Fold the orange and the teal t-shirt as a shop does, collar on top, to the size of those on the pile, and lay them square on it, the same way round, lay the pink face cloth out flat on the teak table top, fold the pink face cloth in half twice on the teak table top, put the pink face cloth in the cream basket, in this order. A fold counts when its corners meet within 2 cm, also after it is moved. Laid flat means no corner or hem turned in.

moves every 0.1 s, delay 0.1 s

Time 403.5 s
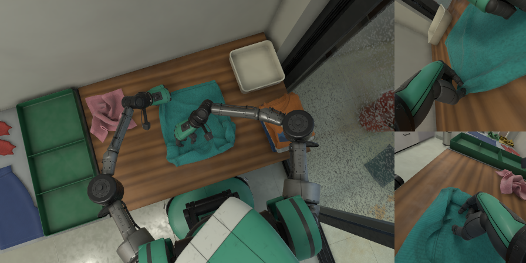C581 R492785283510594468404501472018t515524624i515570625m506544574r490540566l479539559e585712287 L465787333492596525405500469000t515462623i516445624m507455563r490457556l478458551e429722237

R504500490
R505500488
R505500486
R505500483
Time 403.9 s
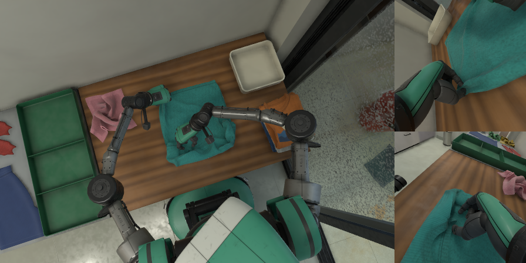C581 R493785280510594468404501472018t515524624i515570625m506544574r490540566l479539559e587712287 L465787333492596525405500469000t515462623i516445624m507455563r490457556l478458551e429722237

R506499481500499500500
R507498480t500503500i500498500
R508496478499498500500t500508499i501492499m500500498r500500498l500501499e508493499
R508495477t501514497i502487497m500500497r500500497l501500497e508492499
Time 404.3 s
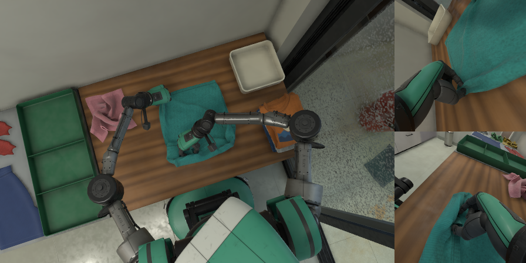C581 R495785272511594468404501471017t515525624i515570625m506544574r490540566l479539559e590710286 L465787333492596525405500469000t515462623i516445624m507455563r490457556l478458551e429722237

R508494476499498500500t501511498i501490498m500500497r500500497l501500497e508492499
R508495475t500504499i500497499m500500497r500500497l501500497e508494499
R510497472499499500500t499498501i499502501m500500497r500500497e508495498
R511500469499499500500i499503501m500500497r500500497l500500498e508494498
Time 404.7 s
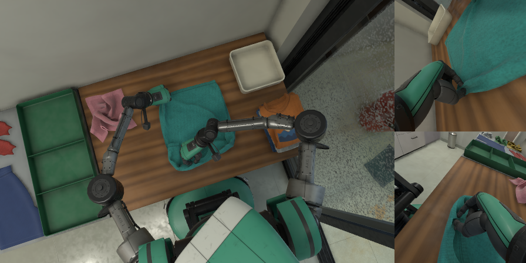C581 R499783262511594468405501469000t516537622i517558623m506544570r490540563l479539556e593707286 L465787333492596525405500469000t515462623i516445624m507455563r490457556l478458551e429723237

R511501467498499500500t499497501i499503501m500500497r500501498l500501498e506493499
R512503467t500498501m500500499l500501500
R510503474t500495501i499504501m500500504r500501504l500500503
R507501483499500500500t500491501i499508501m500500504r500499504
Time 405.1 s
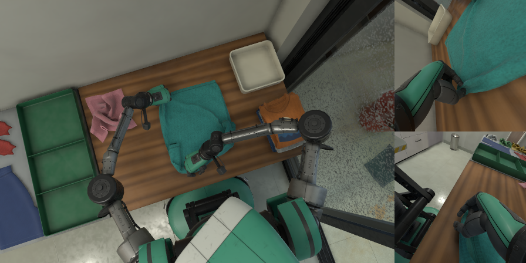C581 R503783249511593466405500468005t515533624i516562624m507544567r490540560l479540554e596705285 L465787333492596525405500469000t515462623i516445624m507455563r490457556l478458551e429723237

R505497492
R504492498m500500502r500500502l500500502
R505487502501500500500m500500502r500500502
R506482503m500500502l500500502
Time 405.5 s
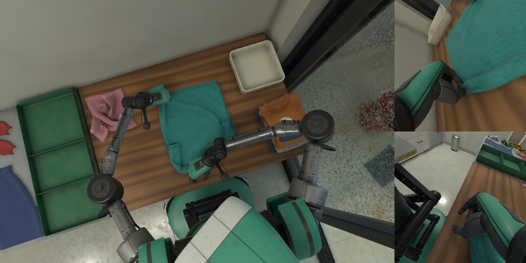C581 R506782244511593466405500469017t515525624i515569625m507544571r490540564l479540558e597704285 L465787333492596525405500469000t515462623i516445624m507455563r490457556l478458551e429723237

R506479504501500500500m499500502
R506478505501500500500e512488495
R505480505m500500501e510488495
R505482505501500500500e510490495
